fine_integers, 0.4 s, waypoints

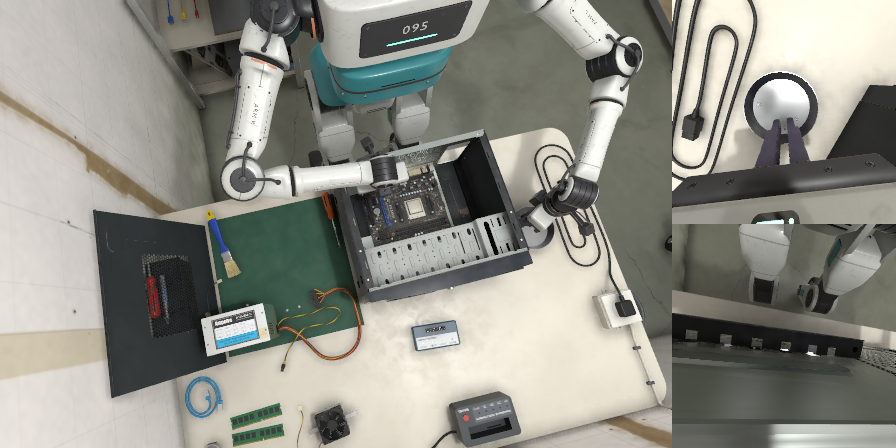R 291 -62 738, -17 12 -98, -1 99 12, 7. L 486 311 719, 0 0 -100, 51 -86 0, 12. Base. Camera 609 -259 1802, -22 5 -97, 24 97 -1
29089,-6155,73815,249,-29627,-1803,667,48589,31092,71923,30289,8257,-7,1231,0,0,0

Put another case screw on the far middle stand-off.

29070,-6055,73721,254,-29630,-1839,525,48562,31106,71945,30289,8260,4,31,0,2,2
